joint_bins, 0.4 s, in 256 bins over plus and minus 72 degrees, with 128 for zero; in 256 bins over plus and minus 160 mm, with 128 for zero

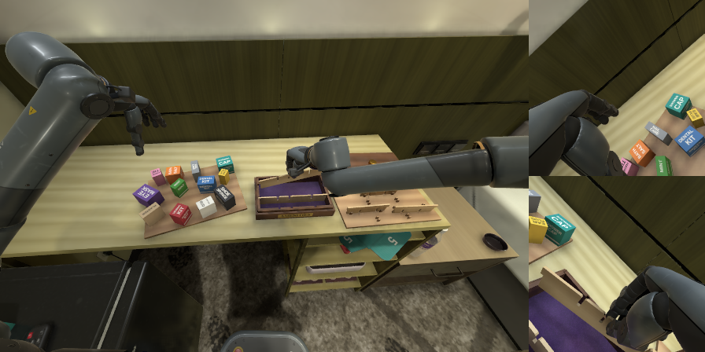R joints 89 67 -108 120 32 -40 86, 586 -88 93, 10 4 -99, 93 34 11, 0, tips 16 39 123, 24 54 125, 6 53 124, -14 43 56. L joints 27 63 -2 125 57 -96 39, 545 304 267, 0 0 -100, -100 0 0, 96, tips 17 13 122, 29 -106 123, 6 -107 125, -18 -107 121. Torso joints 666. Base. Camera 130 1 561, 69 1 -73, 2 -100 0

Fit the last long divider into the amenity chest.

120 130 132 129 112 126 139 1 128 128 128 128 128 128 128 128 128 128 128 128 128 128 128 128 128 128 128 255 128 128 128 128 128 128 128 128 128 128 128 128 128 128 128 128
